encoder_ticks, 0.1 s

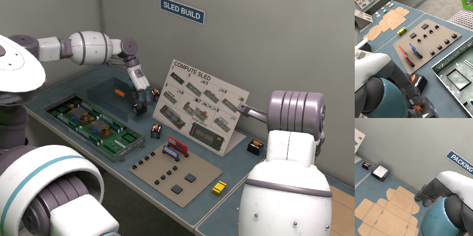R joints 2 81 62 119 90 -103 21, 431 -546 530, 0 0 -100, 100 0 0, 119, tips 21 -14 152, 30 130 154, 6 130 155. L joints 100 47 -98 66 127 -72 -87, 777 325 116, 0 4 -100, 10 99 4, 5, tips 21 -45 153, 33 -70 155, 8 -70 154. Torso joints 528. Base. Camera -206 -756 1133, 60 52 -60, 67 -75 2
2075,2967,2754,3402,3075,877,2289,119,21,-14,152,30,130,154,6,130,155,3188,2580,934,2793,3497,1223,1063,5,21,-45,153,33,-70,155,8,-70,154,528,0,0,2048

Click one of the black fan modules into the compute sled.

2075,2967,2754,3402,3075,877,2290,119,21,-14,152,30,130,154,6,130,155,3218,2645,916,2862,3501,1267,1142,0,23,-58,149,32,-64,152,8,-65,151,528,0,0,2048
